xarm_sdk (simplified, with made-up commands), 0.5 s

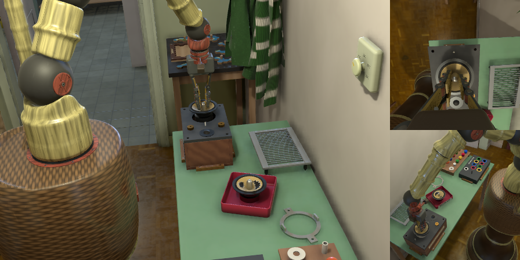R 496 412 182, 0 0 -100, 99 -15 0, 17. Base. Camera 187 -1089 956, 15 85 -50, 97 -22 -7
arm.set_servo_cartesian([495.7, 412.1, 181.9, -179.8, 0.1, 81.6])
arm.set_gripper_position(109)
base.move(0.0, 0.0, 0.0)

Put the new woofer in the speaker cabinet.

arm.set_servo_cartesian([495.5, 412.7, 153.7, -179.8, 0.1, 81.6])
arm.set_gripper_position(3)
base.move(0.0, 0.1, 0.0)
